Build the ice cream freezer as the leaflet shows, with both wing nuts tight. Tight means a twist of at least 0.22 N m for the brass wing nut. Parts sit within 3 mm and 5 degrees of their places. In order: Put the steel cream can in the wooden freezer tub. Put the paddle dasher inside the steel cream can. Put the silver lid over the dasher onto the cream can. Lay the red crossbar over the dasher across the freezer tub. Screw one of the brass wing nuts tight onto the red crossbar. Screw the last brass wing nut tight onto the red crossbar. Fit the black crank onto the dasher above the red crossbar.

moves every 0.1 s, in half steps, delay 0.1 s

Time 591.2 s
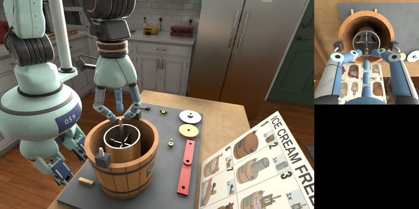C532 R480557339499600501572500569040t500471646i525514646m477513646e419457387

R562508576
R569528586500498500500
R573540591500498500500
R572546589
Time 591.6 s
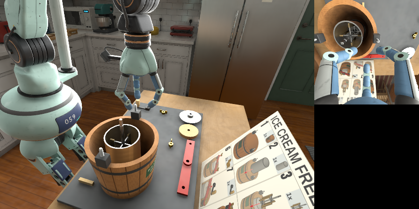C532 R492558353499600501572500570052t500466647i530517646m471517646e424458391

R572550589
R571554588
R571556588500498497500
R569558586
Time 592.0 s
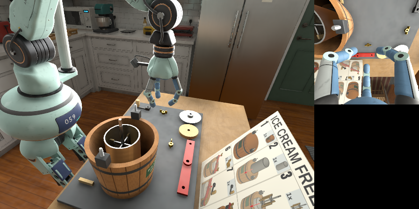C532 R509571375499600500571501570052t500466647i530517646m471517646e439467396

R569560586
R566560584500498500500
R566562584
R568564582
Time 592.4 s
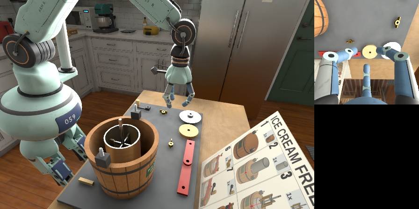C532 R524584394499600500570501571052t500466647i530517646m471517646e453479403

R566564581
R561560575
R554552565
R538538547500498497500
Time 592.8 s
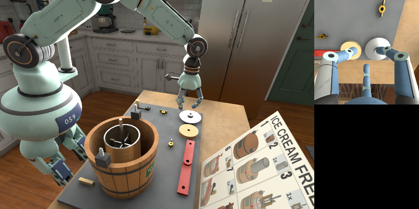C532 R538597411499600500570501571052t500466647i530517646m471517646e464494410

R524526530
R511510514
R503504503
hold
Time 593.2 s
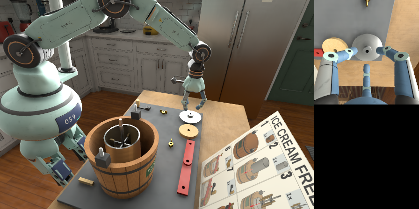C532 R543601417499600500570501572052t500466647i530517646m471517646e466499413

hold
R503510500t500505500i496498500m504498500
R507524501
R510538501t500505500i496498500m504498500
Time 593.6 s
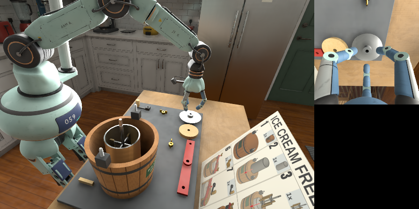C532 R543602416500600500570500572051t500467647i529517646m471517646e466499412

R508546500t500505500i496498500m504498500
R504542499t500505500i496498500m504498500
R501532499t500505500i496498500m504497500
R500516500t500505500i496498500m504497500
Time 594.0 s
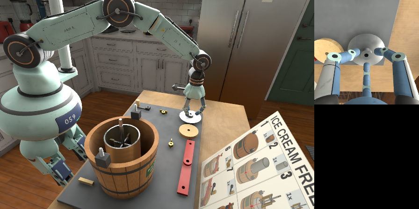C532 R544611416499600500570500572039t500474647i524514646m476514646e469506413

Rt500505500i496497500m504497500
Rt500505500i496497500m504498500
Rt500502500i496497500m504498500
Rt500499500i496498500m501500500
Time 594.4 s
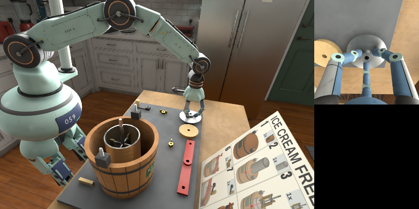C532 R545613416500600500570500572027t500480647i519511647m480511647e470507413

Rt500503499i498499499m503498499
Rt500509497i492496496m509495496
Rt500512495i489494494m512493494
R500498500t500510496
R500482500i490493495m511492494
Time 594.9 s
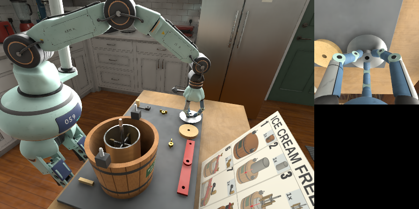C532 R545613416500600500570500572024t500482646i518511646m482511646e470507413

R499464499
R489444486
R476426470i489493494m512492494
R459418450t500511495i487492493m513492493
